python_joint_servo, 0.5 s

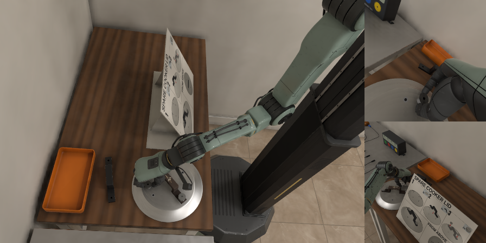R joints -32 -2 97 -17 -62 29, 512 231 903, 0 0 -100, 99 12 0, 13, tips 20 33 149, 21 76 150, 8 54 75, -13 52 68. Torso joints 834. Base. Camera 499 588 1862, -9 -55 -83, -99 -3 13
arm.servo_j([-0.563, -0.029, 1.686, -0.299, -1.077, 0.507])
arm.gripper.move(0.013)
arm.move_thumb(0.020, 0.033, 0.149)
arm.move_index(0.021, 0.076, 0.150)
arm.move_middle(0.008, 0.054, 0.075)
arm.move_ring(-0.013, 0.052, 0.068)
torso.move(0.834)
base.move(0.000, 0.000, 0.000)

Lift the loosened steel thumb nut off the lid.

arm.servo_j([-0.563, -0.028, 1.683, -0.299, -1.077, 0.507])
arm.gripper.move(0.020)
arm.move_thumb(0.020, 0.027, 0.148)
arm.move_index(0.020, 0.085, 0.150)
arm.move_middle(0.008, 0.052, 0.078)
arm.move_ring(-0.013, 0.051, 0.071)
